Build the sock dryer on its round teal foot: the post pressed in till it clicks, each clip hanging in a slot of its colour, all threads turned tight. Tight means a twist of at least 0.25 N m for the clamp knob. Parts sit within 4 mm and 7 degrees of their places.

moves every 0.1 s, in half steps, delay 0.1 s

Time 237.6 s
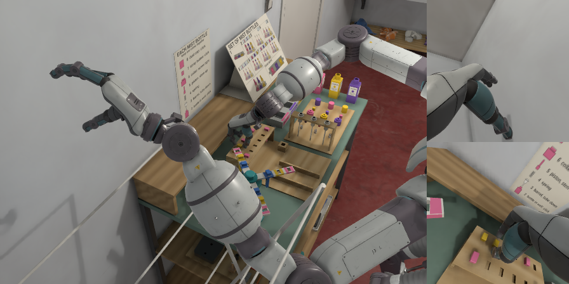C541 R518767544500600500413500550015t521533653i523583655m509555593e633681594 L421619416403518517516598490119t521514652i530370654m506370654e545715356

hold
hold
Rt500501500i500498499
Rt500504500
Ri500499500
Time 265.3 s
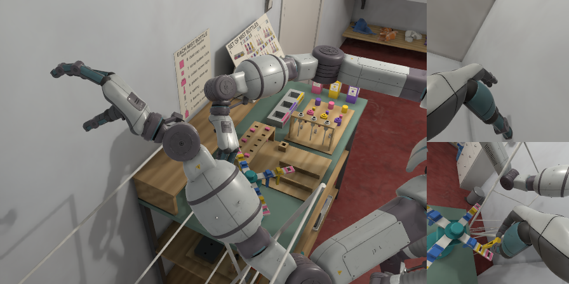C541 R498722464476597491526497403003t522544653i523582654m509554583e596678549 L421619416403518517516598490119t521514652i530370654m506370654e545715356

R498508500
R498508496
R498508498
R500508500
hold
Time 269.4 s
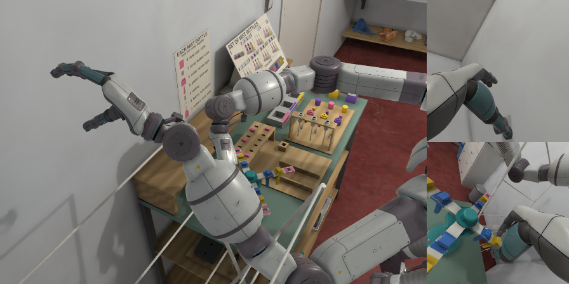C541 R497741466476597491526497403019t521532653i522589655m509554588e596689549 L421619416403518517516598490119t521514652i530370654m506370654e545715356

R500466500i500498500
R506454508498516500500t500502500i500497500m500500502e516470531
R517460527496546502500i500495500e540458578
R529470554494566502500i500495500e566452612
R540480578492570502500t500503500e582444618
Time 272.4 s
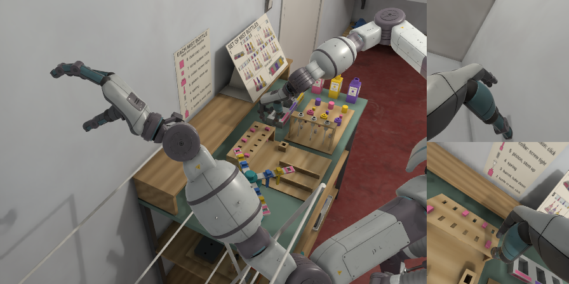C541 R552760575500600500413500550015t521533653i523583655m509554593e675673613 L421619416403518517516598490119t521514652i530370654m506370654e545715356

hold
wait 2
R495514488502502500500
R489526477502506500500
R491534482
R494528492502502500500
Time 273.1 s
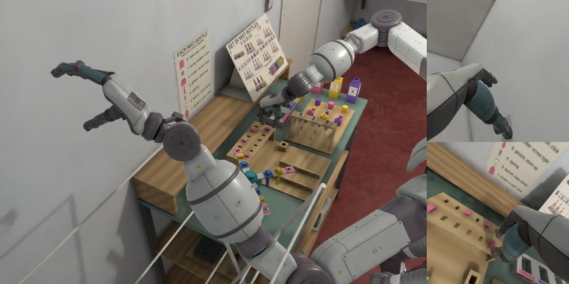C541 R551763572500600501415500552015t521533653i523583655m509554593e671674613 L421619416403518517516598490119t521514652i530370654m506370654e545715356

R498522498
R500512500
R502506500
hold
R500500500
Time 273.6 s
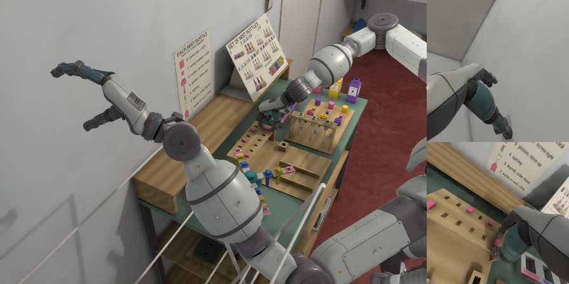C541 R550768571500600502415499552015t521533653i523583655m509554593e669677612 L421619416403518517516598490119t521514652i530370654m506370654e545715356

Rt500501500i500498500
Rt500505500i500495500
hold
Rt500504500i501495500
Rt500504500i501495500
Ri500497500
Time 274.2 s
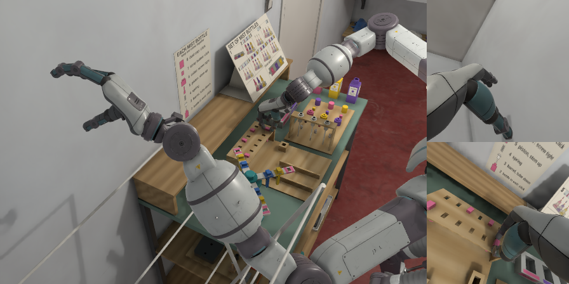C541 R550768571500600502415499552008t521538653i523578655m509554593e669677612 L421619416403518517516598490119t521514652i530370654m506370654e545715356

Rt500502499i500497499
Rt501506498i501493497m500500497
Rt501510497i502490496m500499496
Ri501491497m500500496
Rm500500496
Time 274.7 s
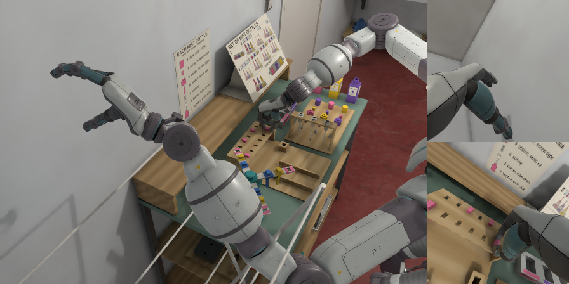C541 R550768571500600502415499552006t521538653i524575654m509554590e669677612 L421619416403518517516598490119t521514652i530370654m506370654e545715356

Rm500500496
Rm500500496
R500496500
R500476500m500500496e500482498
R500452500e506466498
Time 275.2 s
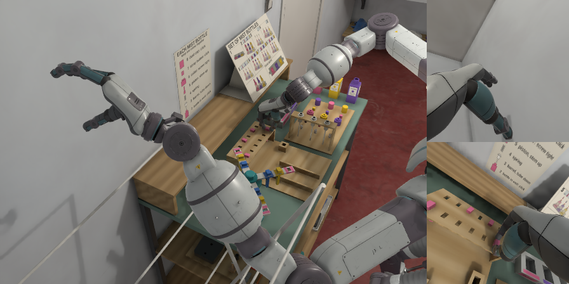C541 R550767571500600502415499552005t521539653i524575654m509554584e669677612 L421619416403518517516598490119t521514652i530370654m506370654e545715356

R500430500m500500496
R500422500
R500438498t502509498m500501498
R498456498500498498500e504474498
R489464483500486498500e498478498
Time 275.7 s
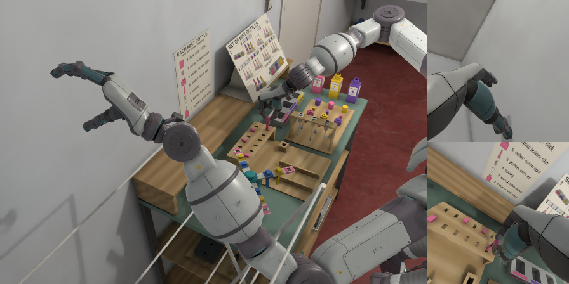C541 R550751571500600502415499552006t521539653i524575654m509554579e672669612 L421619416403518517516598490119t521514652i530370654m506370654e545715356

R476462463498472500500e488478491
R461454438498468500500e471474486
R448448417500470500500e447470477
R441444409500472500500e435470471
R441448407498474500500e434470467
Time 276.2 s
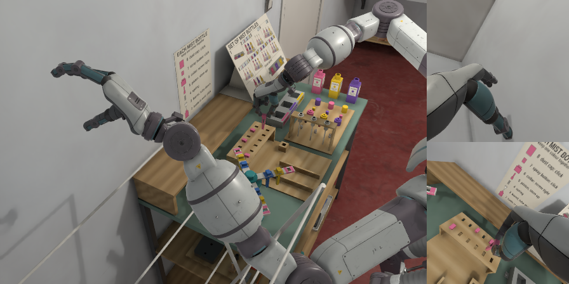C541 R543739559500600502405500533006t522539653i524575654m509555579e665662609 L421619416403518517516598490119t521514652i530370654m506370654e545715356

R443452407498476500500e430476462
R443450407498476500500e430474458
R441452407498476500500e430480456
R441458405500476502500e430486454
R439460403500474502500e430486450
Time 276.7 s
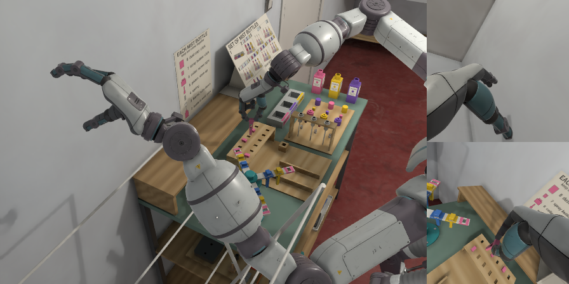C541 R527726533501600501400501510006t522539653i524575654m509555579e646655598 L421619416403518517516598490119t521514652i530370654m506370654e545715356

R441466407498474500500e432494450
R450478419498474500500e442504457
R459488434498474502500e454510466
R472500457498478502500e467518478
R481508475498482502500e479516487
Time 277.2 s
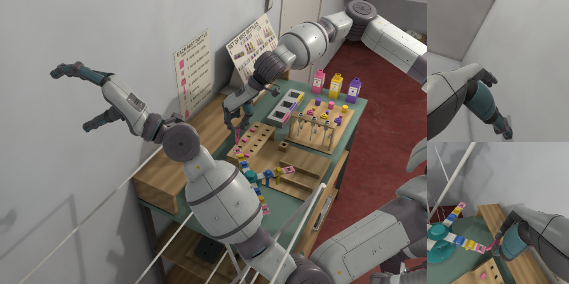C541 R513718511501600501401501487006t522539653i524575654m509555579e629654585 L421620416403518517516598490119t521514652i530370654m506370654e545715356

R491512488498486502500
R498508494498490502500
R500502498
R500502500
hold
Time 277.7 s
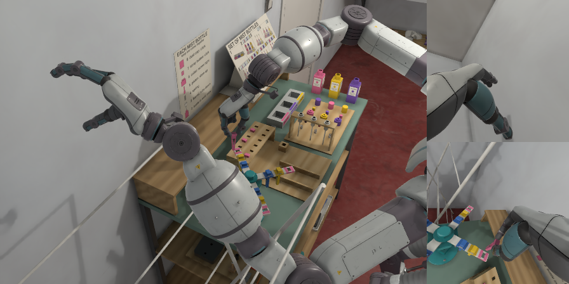C541 R510720506500600500403500474006t522539653i524575654m509555579e626657584 L421619416403518517516598490119t521514652i530370654m506370654e545715356

hold
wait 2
R504502502
R508502502
R510502503
R510502503
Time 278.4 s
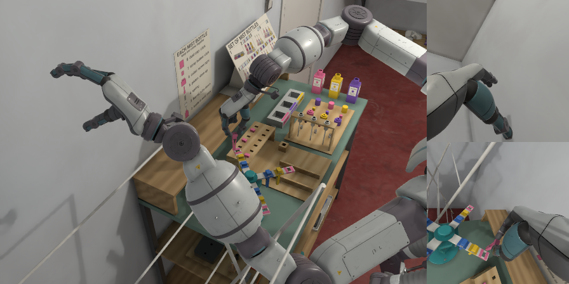C541 R511721506500600500403500474006t522539653i524575654m509555579e627657585 L421619416403518517516598490119t521514652i530370654m506370654e545715356

R510502503
R510502503
R510502503
R510504503
R508504502
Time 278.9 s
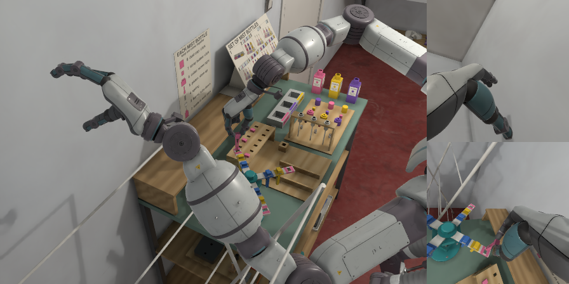C541 R514721507500600500403499474006t522539653i524575654m509555579e629657586 L421619416403518517516598490119t521514652i530370654m506370654e545715356

R504506502
R500508502
R498510502
R498510502
R500508500
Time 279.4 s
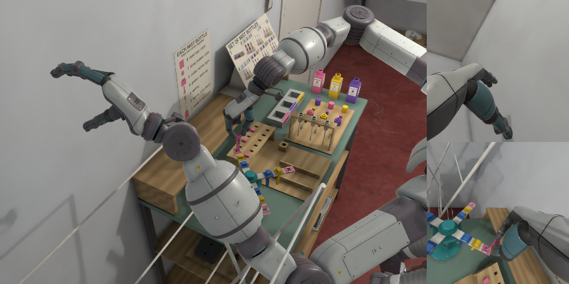C541 R514723508500600500403500474006t522539653i524575654m509555579e629658587 L421619416403518517516598490119t521514652i530370654m506370654e545715356

hold
hold
hold
R500522500
R500542500t502510497i501492498m500501500e494514500
R500556498e492518498
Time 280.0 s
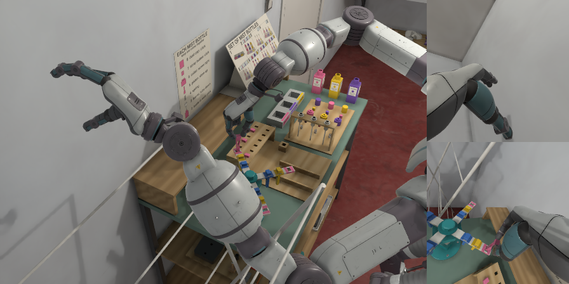C541 R514725508500600500403499474006t522539653i524575654m509555579e629660587 L421619416403518517516598490119t521514652i530370654m506370654e545715356

R498552498
R502548498
R500528500
R500518500
R500512500
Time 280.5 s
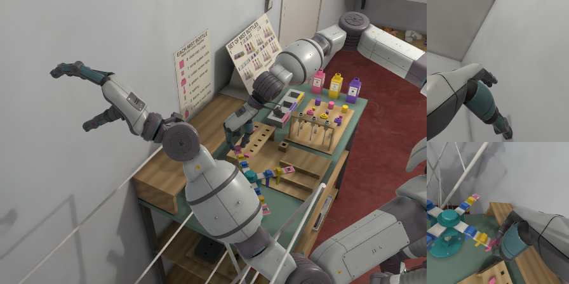C541 R514738507500600499403500474006t522540652i524576655m509556579e627665587 L421619416403518517516598490119t521514652i530370654m506370654e545715356

R500510500
hold
hold
hold
Rt501506499i501493498
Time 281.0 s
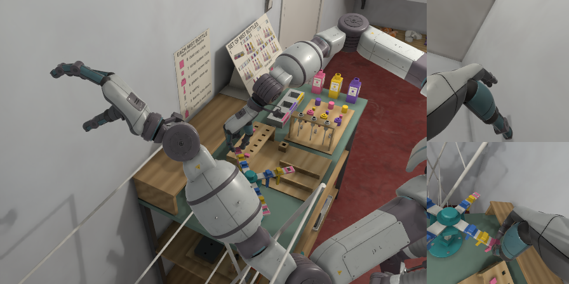C541 R514739507500600500403500474006t522540652i524576655m509556579e627666587 L421619416403518517516598490119t521514652i530370654m506370654e545715356

Rt500502500i500497500
Rt500500499i500501500
Rt500500499
Rt500499500i500501500
Ri500501500
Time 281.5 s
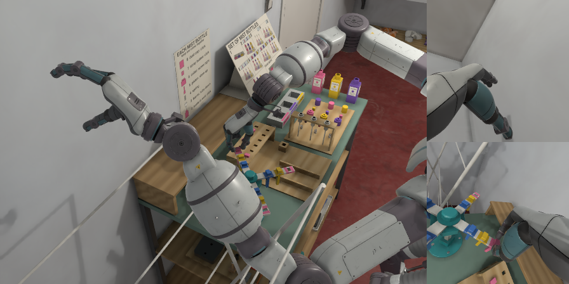C541 R514739507500600500403500474008t522539652i523578655m509556579e627666587 L421619416403518517516598490119t521514652i530370654m506370654e545715356

R500496500t501499500
R500478500t501499500i500501500
R502462506502504500500t500499500i500502500m500500502
R514474543502524500500t499497501i499503500m500499507e525470515
R528500584500542500500t499497501m500500507e546478532
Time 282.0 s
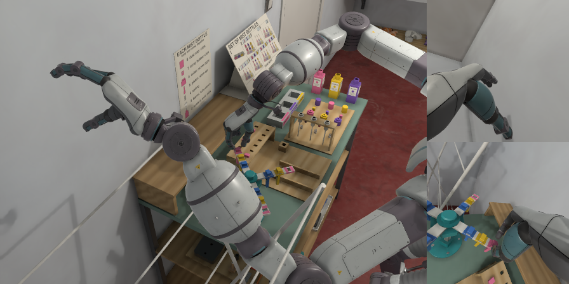C541 R514735508500600500403500475010t522537652i523580655m509556579e628664588 L421619416403518517516598490119t521514652i530370654m506370654e545715356

R537522606500542500500m500499508e558494543
R538532612500534500500t500498500i500501500m500499506e558508545
R536540610500528498500m500499505e560516543
R535542606500526498500t500499500e556522539
R535544604502526500500m499500502e556524537
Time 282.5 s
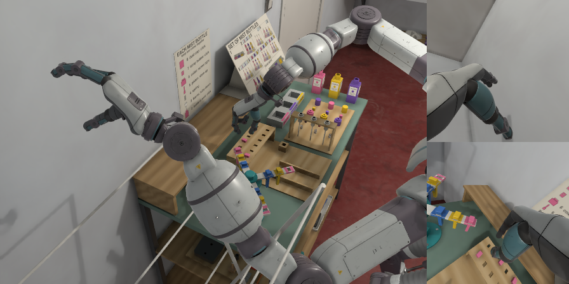C541 R523741534500600500400500508014t522534653i523583655m509554591e643664598 L421619416403518517516598490119t521514652i530370654m506370654e545715356

R537546604502526500500e558522535
R537548604500528500500e554524531
R533546600500528500500e545526524
R528546584502528498500e533522518
R521536563502526498500
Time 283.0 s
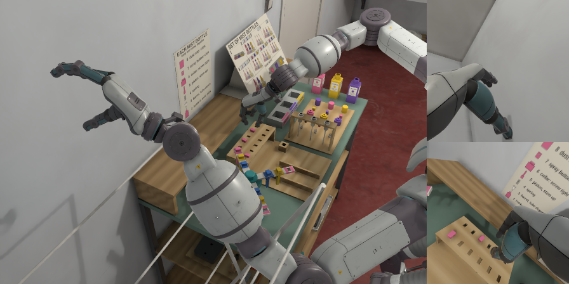C541 R533753562500600499406500533015t522533653i523583655m508554592e657670607 L421619416403518517516598490119t521514652i530370654m506370654e545715356

R512524541502522500500
R509518522502518500500
R503510510502512500500
R502504506502506500500
R500502502500502500500
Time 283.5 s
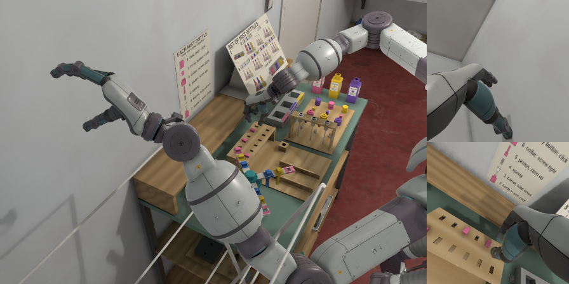C541 R536759573500600500414500550015t522533653i523583655m508554592e660674609 L421619416403518517516598490119t521514652i530370654m506370654e545715356

hold
hold
R500500500
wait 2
R491514488
R483526479
R487532483e476508491
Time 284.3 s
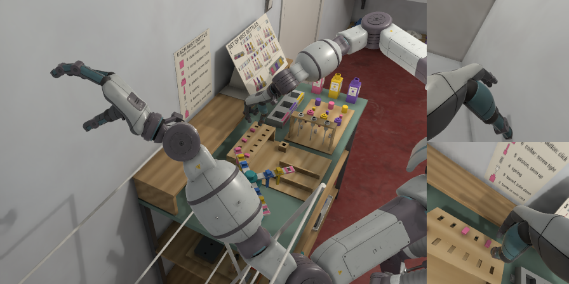C541 R535761572500600500414500551015t522533653i523583655m508554592e659675608 L421619416403518517516598490119t521514652i530370654m506370654e545715356

R494530492e482508493
R500522498
R502514500
R500504500
hold
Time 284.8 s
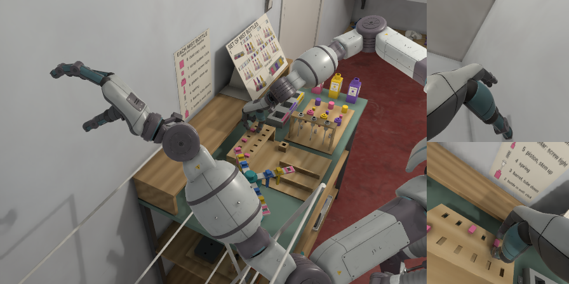C541 R534767570500600500414500551015t522533653i523583655m508554592e656678607 L421619416403518517516598490119t521514652i530370654m506370654e545715356

hold
Rt500502500i500497500
Rt500505500i501494500
Rt500505500i501494500
Rt500505500i500499499
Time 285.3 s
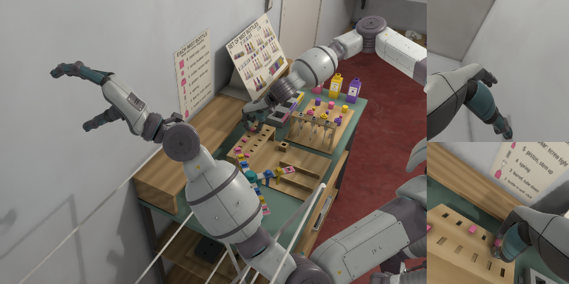C541 R534768570500600500414500551012t522535653i523581655m508554592e656678607 L421619416403518517516598490119t521514652i530370654m506370654e545715356

Rt500504500
Rt500501499i500495499
Rt500504499i501491499m500500498
Rt500506498i501490498m501499496
Rt500508498
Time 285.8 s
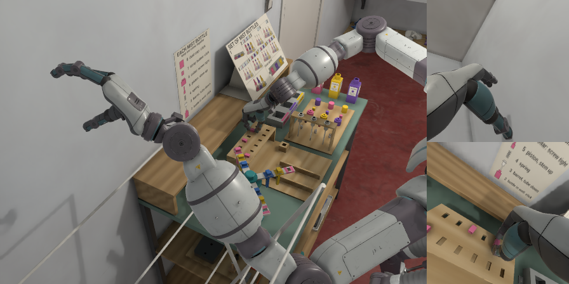C541 R534768570500600500414500551007t522539653i523578655m508554592e656678607 L421619416403518517516598490119t521514652i530370654m506370654e545715356

Rt501510498i501492498m500500496
Ri502491498m500500496
Rt502510497m500500496
Ri501490497m500500496
R500496500
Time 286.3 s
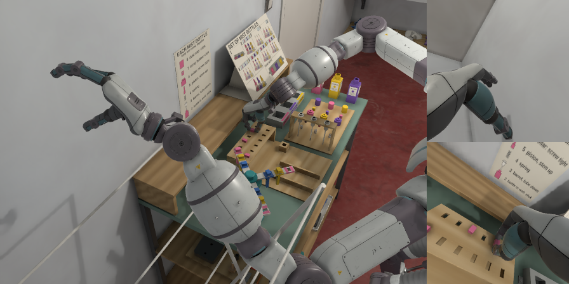C541 R534768570500600500414500551005t521540653i524576655m509554585e656678607 L421619416403518517516598490119t521514652i530370654m506370654e545715356

R500476500m500500496
R500448500
R500426500e510462501
R500418500m500502498e510452499
R500436500e508464498
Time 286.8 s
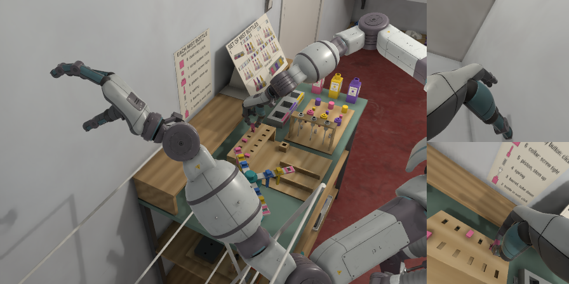C541 R534758570499600500414500551005t521539653i524575655m509554580e657673608 L421619416403518517516598490119t521514652i530370654m506370654e545715356

R500458496
R499462480500490498500
R496444456500480498500
R496434424500476500500e489466489
R497438398500476500500e475462481
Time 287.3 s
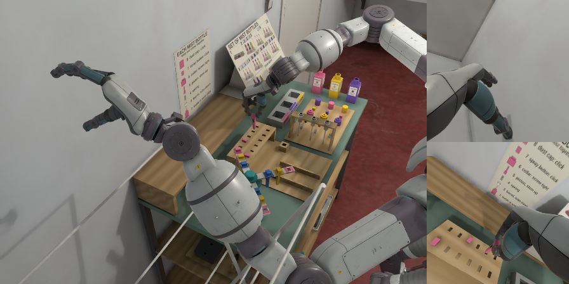C541 R533743565500600500411500545006t521539653i524575655m509556579e658666607 L421619416403518517516598490119t521514652i530370654m506370654e545715356

R496442386500480500500e463460474
R496454384500482498500e457468472
R494454384498482500500e454472468
R494460382498484500500e450470463
R496462382500484500500e446472459
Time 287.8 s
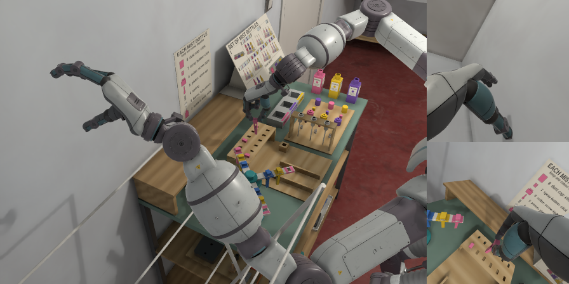C541 R532728535500600500404500527006t521539653i524575655m509556579e649656600 L421619416403518517516598490119t521514652i530370654m506370654e545715356

R494460380500484500500e444472455
R496470378498486498500e442474451
R494470378498486500500e441474445
R494472378500484500500e441478443
R496476378500484500500e439484439
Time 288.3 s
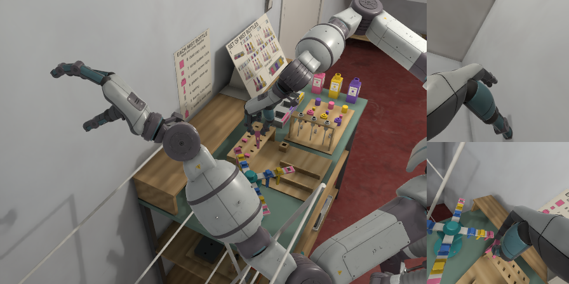C541 R531719506500600500401500515006t521539653i524575655m509556579e633649587 L421619416403518517516598490119t521514652i530370654m506370654e545715356

R494478376498486500500t503510498e441482435
R494482376498484500500e441486431
R494484376500484500500e444488429
R494488376500484500500e446488425
R496496374498480502500e446498423
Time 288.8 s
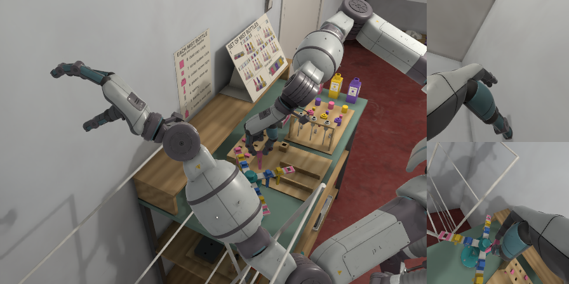C541 R530713469501600501400501498006t522539653i524575655m509556579e617644568 L421619416403518517516598490119t521514652i530370654m506370654e545715356

R496504378498478502500e448510425
R495518396498478500500e455516436
R496528418498480500500
R497530446498482502500
R499528472498486502500
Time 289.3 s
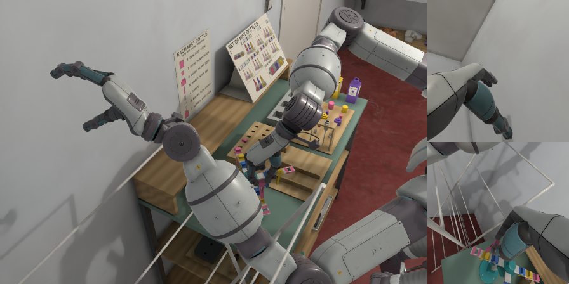C541 R529716439501600500402501480006t522539653i524575655m509556579e604646549 L421619416403518517516598490119t521514652i530370654m506370654e545715356

R501520490498492502500
R500512496498496500500
R500508498
R500504500500498500500
R500500500
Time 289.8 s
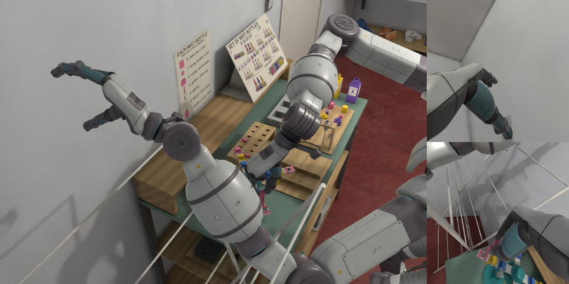C541 R529720434500600499404500472006t522539653i524575655m509556579e601650547 L421619416403518517516598490119t521514652i530370654m506370654e545715356

hold
hold
hold
R502502500
R506502500
R510502501
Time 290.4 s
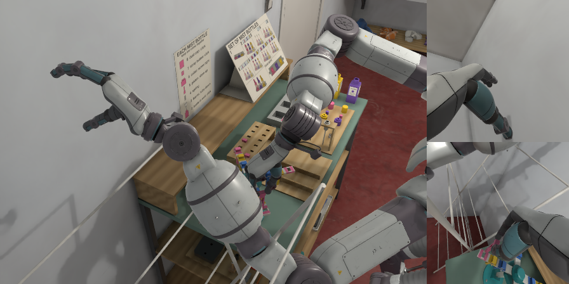C541 R529721434500600500404500472006t522539653i524575655m509556579e601650548 L421619416403518517516598490119t521514652i530370654m506370654e545715356

R512502501
R510504503
R508504502
R504506502
R500508502
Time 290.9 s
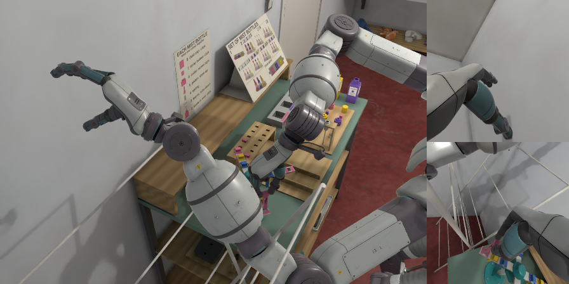C541 R532722435500600500404500472006t522539653i524575655m509556579e602651549 L421619416403518517516598490119t521514652i530370654m506370654e545715356

R498510500e500496498
R498510500e498500496
R500506500e498500496
Re500500500
hold
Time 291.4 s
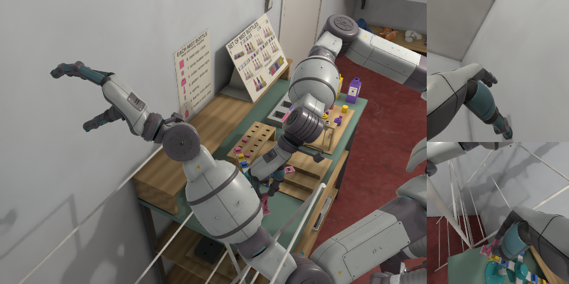C541 R532724435500600500404500472006t522539653i524575655m509556579e602651549 L421619416403518517516598490119t521514652i530370654m506370654e545715356

hold
hold
R500522500
R502542500
R502554500
R502554502
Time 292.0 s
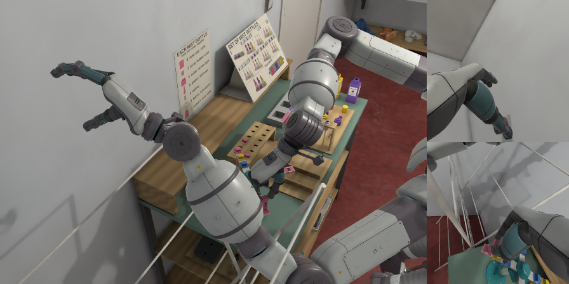C541 R532727435500600500404500472006t522539653i524575655m509556579e601653549 L421619416403518517516598490119t521514652i530370654m506370654e545715356

R502544502e494518498
R502530500
R502518500
R502512500t500509497
R500512500
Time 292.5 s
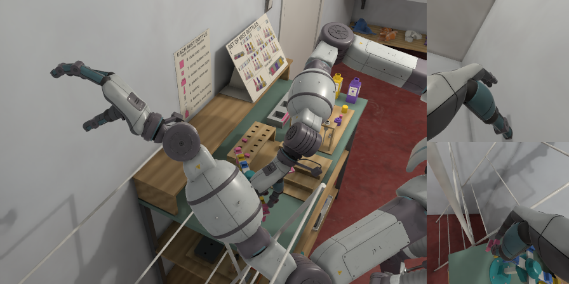C541 R532738435500600499404500472006t523539653i524575654m509556579e600658549 L421619416403518517516598490119t521514652i530370654m506370654e545715356

hold
Rt501511498
hold
hold
hold
